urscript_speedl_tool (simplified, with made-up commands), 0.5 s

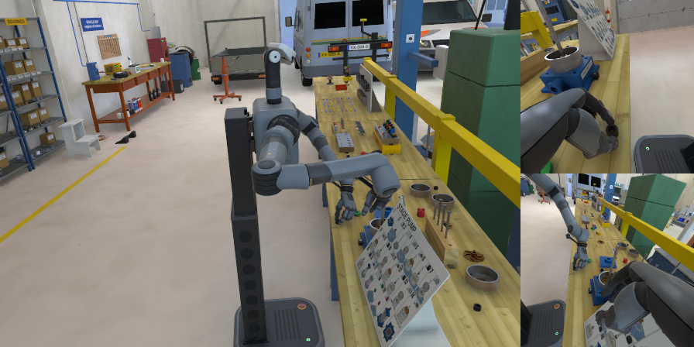R 329 651 1187, -33 91 26, 62 0 79, 24, tips 17 27 124, 25 67 124, 6 67 125, -13 40 66. L 309 916 1588, -42 90 -10, -37 -7 92, 9, tips 17 -28 124, 25 -64 125, 6 -44 75, -13 -40 67. Base. Camera 933, -3 38 92, 100 7 0

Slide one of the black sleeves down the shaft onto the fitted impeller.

right: speedl(in_tool([0.000, 0.000, 0.000, 0.00, 0.00, 0.00]), a=5)
right: rq_move(190)
right: set_thumb([0.000, 0.000, 0.000])
right: set_index([0.000, 0.000, 0.000])
right: set_middle([0.000, 0.000, 0.000])
right: set_ring([0.000, 0.000, 0.000])
left: speedl(in_tool([0.000, 0.000, 0.000, 0.00, 0.00, 0.00]), a=5)
left: rq_move(255)
left: set_thumb([0.002, -0.013, -0.004])
left: set_index([0.000, 0.013, -0.006])
left: set_middle([0.000, 0.000, -0.005])
left: set_ring([0.000, 0.000, -0.005])
set_base([0.000, 0.000, 0.000])
